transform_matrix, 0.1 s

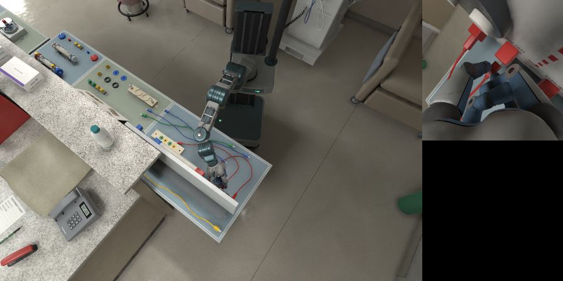R 830 -53 880, 47 40 -79, -41 -69 -60, 4, tips 0 -16 163, -17 0 125, 0 7 153, 23 0 95. Base. Camera 1176 -29 2247, -40 -9 -91, -15 99 -3
matrix: 0.782 -0.413 0.467 0.830 -0.605 -0.686 0.404 -0.053 0.154 -0.598 -0.786 0.880; gripper: 0.004; thumb: 0.000 -0.016 0.163; index: -0.017 0.000 0.125; middle: 0.000 0.007 0.153; ring: 0.023 0.000 0.095
base: 0.000 0.000 0.000

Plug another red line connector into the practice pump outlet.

matrix: 0.776 -0.415 0.475 0.833 -0.610 -0.685 0.399 -0.057 0.160 -0.599 -0.784 0.881; gripper: 0.025; thumb: 0.000 -0.028 0.162; index: -0.020 0.000 0.121; middle: 0.000 0.016 0.153; ring: 0.023 0.000 0.099
base: 0.000 0.000 -0.001
